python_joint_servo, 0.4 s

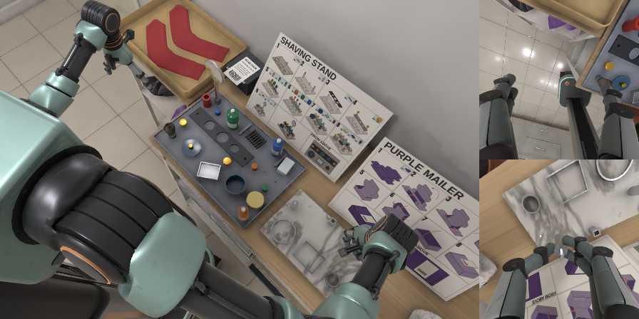R joints -14 58 74 66 -65 -65, 338 -600 125, 4 4 -100, 66 75 6, 9, tips 0 -14 145, 12 13 147, -12 12 146. L joints 14 -1 92 -1 -106 90, 491 230 189, 0 0 -100, 0 -100 0, 126, tips 0 75 145, 12 -74 147, -12 -74 147. Torso joints 918. Base. Camera 62 -400 1032, 36 20 -91, 47 -88 0
right.servo_j([-0.253, 1.009, 1.285, 1.150, -1.142, -1.133])
right.gripper.move(0.009)
right.move_thumb(0.000, -0.014, 0.145)
right.move_index(0.012, 0.013, 0.147)
right.move_middle(-0.012, 0.012, 0.146)
left.servo_j([0.250, -0.018, 1.605, -0.017, -1.855, 1.570])
left.gripper.move(0.126)
left.move_thumb(0.000, 0.075, 0.145)
left.move_index(0.012, -0.074, 0.147)
left.move_middle(-0.012, -0.074, 0.147)
torso.move(0.918)
base.move(0.000, 0.000, 0.000)

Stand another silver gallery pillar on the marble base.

right.servo_j([-0.143, 0.955, 1.009, 1.169, -1.120, -1.513])
right.gripper.move(0.000)
right.move_thumb(0.000, 0.009, 0.133)
right.move_index(0.012, -0.008, 0.137)
right.move_middle(-0.012, -0.006, 0.138)
left.servo_j([0.249, -0.016, 1.606, -0.015, -1.854, 1.570])
